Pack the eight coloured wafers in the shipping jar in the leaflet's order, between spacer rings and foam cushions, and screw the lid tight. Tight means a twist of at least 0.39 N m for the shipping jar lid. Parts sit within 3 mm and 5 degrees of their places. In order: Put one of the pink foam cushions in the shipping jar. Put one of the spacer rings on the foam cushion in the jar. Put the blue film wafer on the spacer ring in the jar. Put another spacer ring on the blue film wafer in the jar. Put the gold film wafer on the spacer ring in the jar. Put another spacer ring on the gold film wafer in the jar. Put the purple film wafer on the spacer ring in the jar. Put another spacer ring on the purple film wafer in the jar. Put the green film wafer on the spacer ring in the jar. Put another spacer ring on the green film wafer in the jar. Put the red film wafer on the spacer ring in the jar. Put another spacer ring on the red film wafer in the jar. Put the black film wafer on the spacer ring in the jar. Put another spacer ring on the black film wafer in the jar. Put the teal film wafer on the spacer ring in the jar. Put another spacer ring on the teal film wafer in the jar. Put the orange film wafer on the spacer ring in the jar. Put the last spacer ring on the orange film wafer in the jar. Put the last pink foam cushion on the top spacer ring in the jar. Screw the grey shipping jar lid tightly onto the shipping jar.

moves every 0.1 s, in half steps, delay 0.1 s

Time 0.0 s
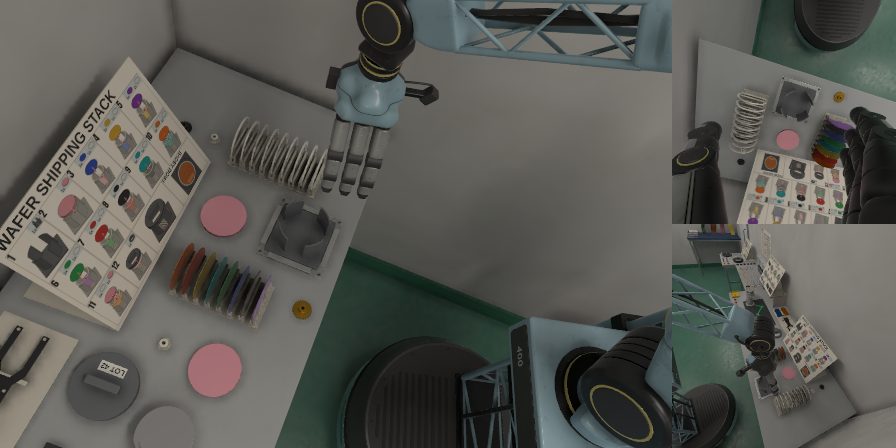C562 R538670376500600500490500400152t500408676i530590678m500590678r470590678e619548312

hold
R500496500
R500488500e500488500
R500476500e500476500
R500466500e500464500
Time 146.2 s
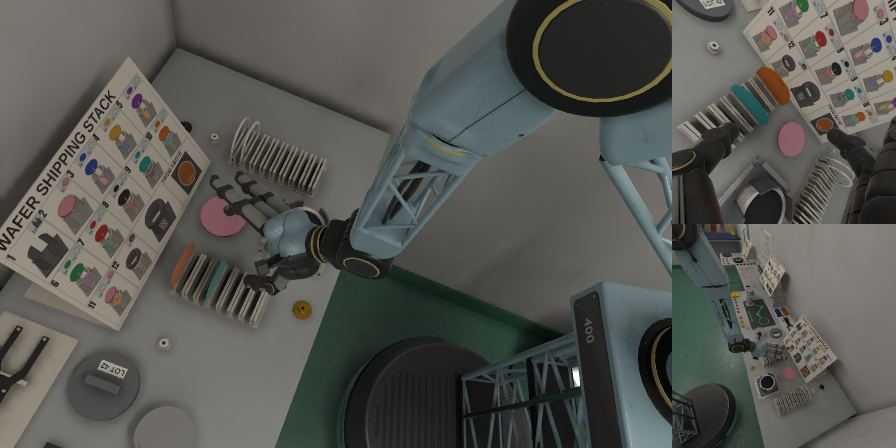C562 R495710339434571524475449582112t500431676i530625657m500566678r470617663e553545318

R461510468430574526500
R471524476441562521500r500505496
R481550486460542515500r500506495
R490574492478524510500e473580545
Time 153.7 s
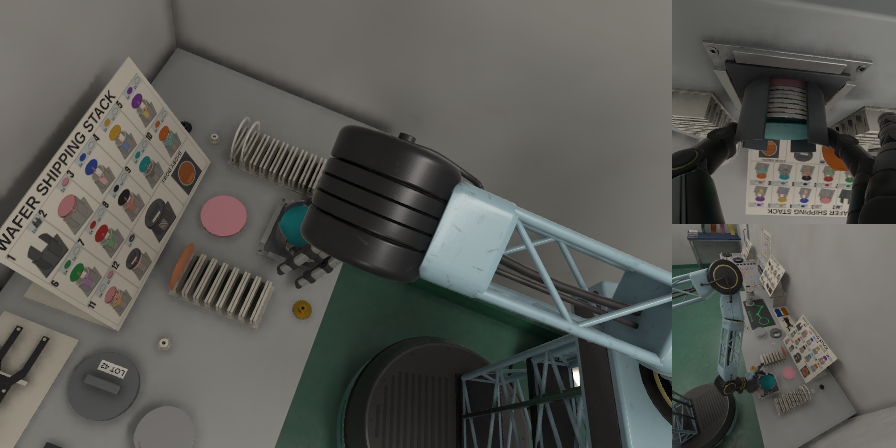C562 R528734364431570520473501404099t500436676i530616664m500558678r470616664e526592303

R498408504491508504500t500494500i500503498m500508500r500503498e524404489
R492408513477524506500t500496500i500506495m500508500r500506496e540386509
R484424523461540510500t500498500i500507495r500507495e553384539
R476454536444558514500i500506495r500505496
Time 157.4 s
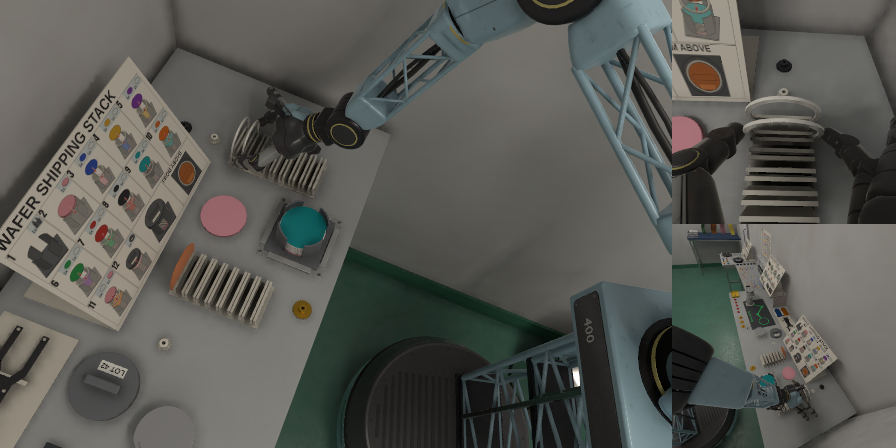C562 R497736416434571524534500594098t500438676i530624658m500559678r470622660e586581380

Rt500499500i500497502m500495500r500501499
Rt500503500i500497503m500494500r500499500
R500498500t500505500i500502499m500498500r500504497
R500490500t500503500m500499500
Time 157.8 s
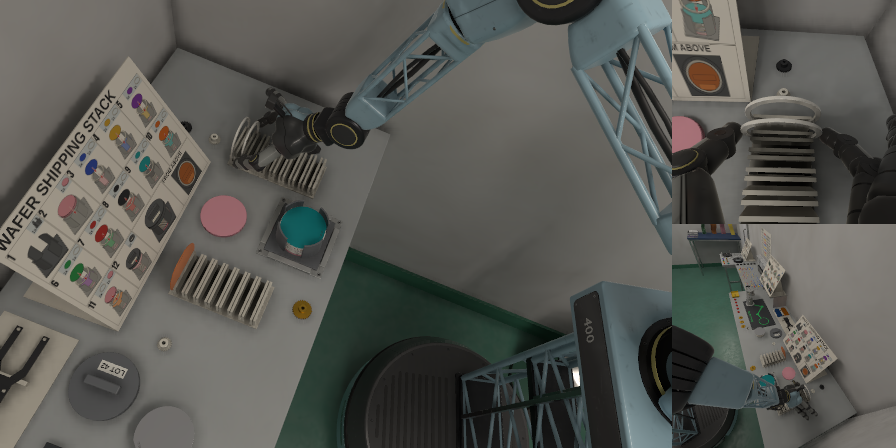C562 R497736416434571524534500594096t500436676i530622659m500556678r470619662e586581380

R499478498t500503500i500499501m500496500r500504496
R499458498i500495504r500500499
R499440498i500494505m500495500r500498501
R500428500t500503500i500494505
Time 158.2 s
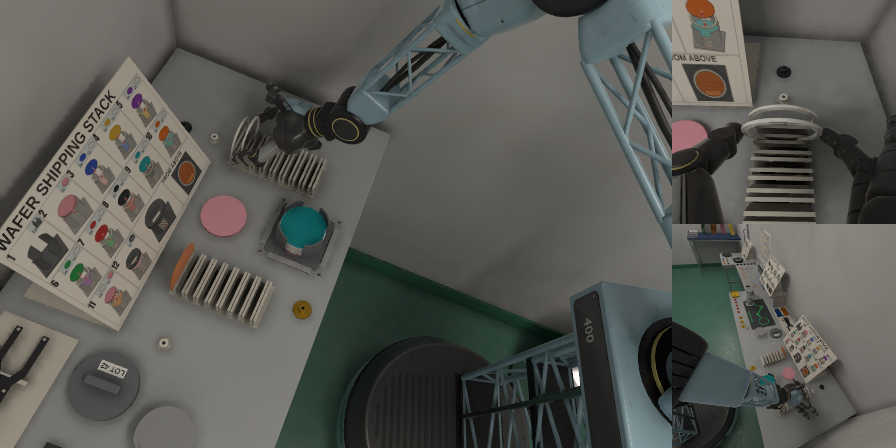C562 R496730416434571525535500594095t500437676i530621660m500556678r470618663e587577380

R503426498503496498500
R506432491513484494500i500496503r500504497
R509444484525468488500e489438459
R515464473543450481500e462444444
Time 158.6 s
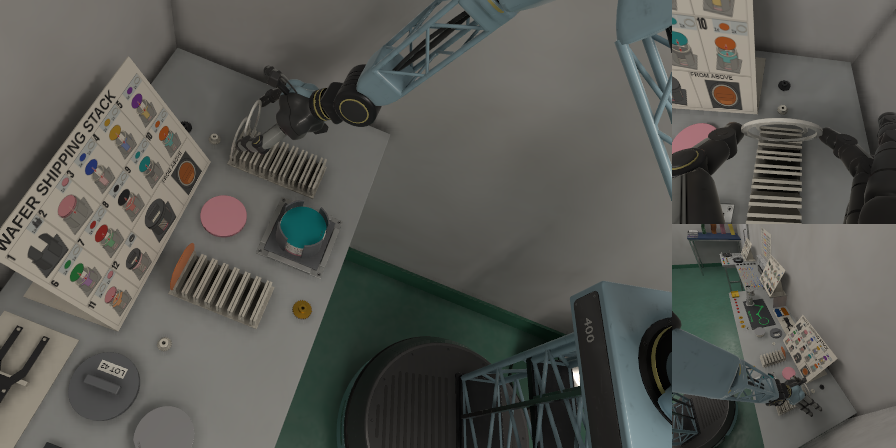C562 R497715415434571524527493596095t500437676i530615665m500556678r470616665e591564376

R519480460555434475500
R527492450563426472500
R532498444563422472500
R535500438560424471500
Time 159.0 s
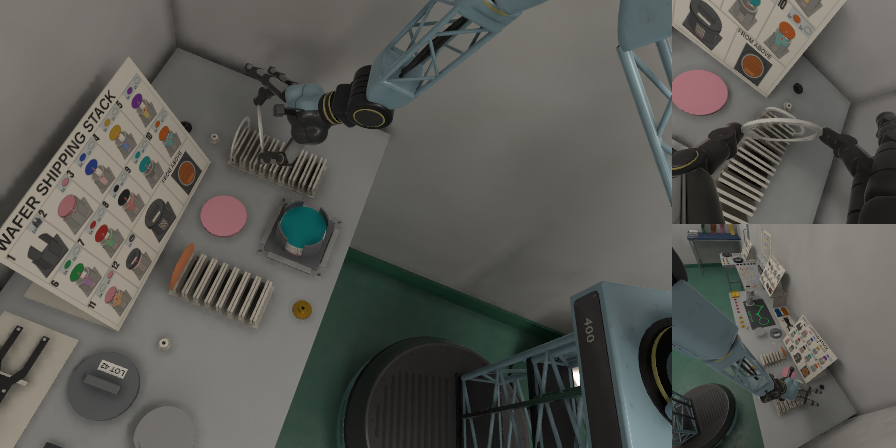C562 R502712406436574522477454586095t500437676i530614665m500556678r470619662e580554362

R538500435559426472500
R539500433560424474500
R541502429560422474500
R541502429558422475500
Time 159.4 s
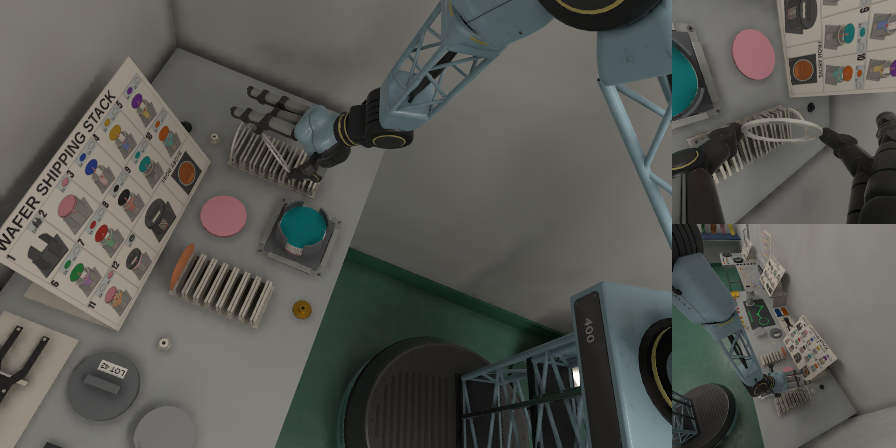C562 R510711393439576520431436534095t500437676i530614665m500556678r470619662e566549345

R542500430558422475500
R541502433555422474500
R540502434555422474500e440514398
R538504438556420476500
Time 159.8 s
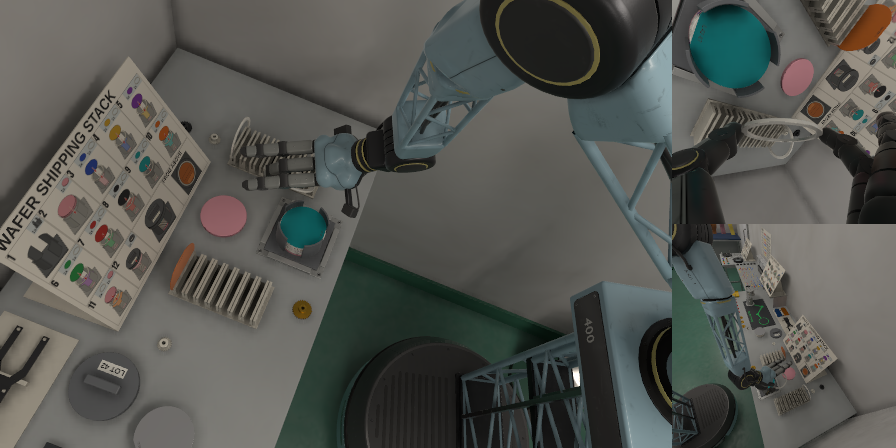C562 R519711378442579517421450465095t500437676i530614665m500556678r470619662e553549325

R532512444557416478500
R528526452555416477500
R523544463547430480500
R516558474536448485500
